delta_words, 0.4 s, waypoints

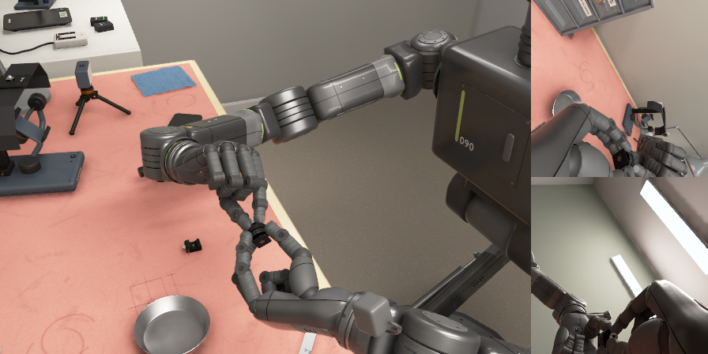R -15 393 463, 33 29 -90, 58 -81 -5, 0, tips 15 36 124, 17 55 125, 6 44 69, -10 40 61, -21 40 55. L -6 402 434, -33 -23 92, 84 -51 18, 14, tips 15 -30 124, 23 -59 125, 6 -60 125, -10 -43 56, -22 -42 51. Camera 616, 0 58 81, 100 0 0

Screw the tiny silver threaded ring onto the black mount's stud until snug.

R right 0 tipright 1 open 1t502511497i501490496m500500495r500501496l500501497 L away 1 close 14t502476491i498513495m499511495r499501500l500500500
